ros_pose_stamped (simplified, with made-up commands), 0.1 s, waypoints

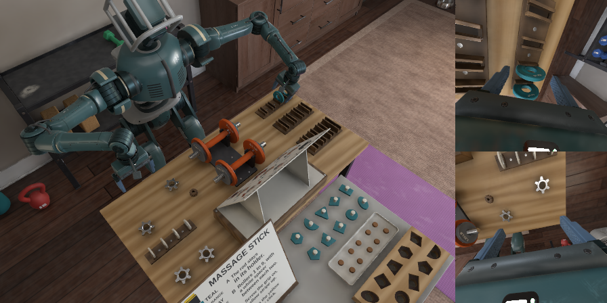R 389 -335 248, -2 0 -100, 0 -100 0, 110. L 330 490 75, -34 0 -94, -94 0 34, 83. Base. Camera 1085 -508 1216, -46 39 -79, 67 74 -3
right_pose: {position: {x: 0.3894, y: -0.3353, z: 0.2479}, orientation: {x: 1.000, y: 0.001, z: -0.008, w: 0.002}}
right_gripper: {position: 0.1100}
left_pose: {position: {x: 0.3304, y: 0.4900, z: 0.0749}, orientation: {x: 0.698, y: -0.695, z: -0.121, w: 0.123}}
left_gripper: {position: 0.0827}
base: {forward: 0.0000, left: 0.0000, turn_left: 0.000}

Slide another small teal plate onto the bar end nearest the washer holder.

right_pose: {position: {x: 0.3891, y: -0.3358, z: 0.2474}, orientation: {x: 1.000, y: 0.000, z: -0.001, w: -0.001}}
left_pose: {position: {x: 0.3200, y: 0.4860, z: 0.0499}, orientation: {x: 0.698, y: -0.695, z: -0.121, w: 0.123}}
base: {forward: 0.0004, left: -0.0007, turn_left: 0.000}
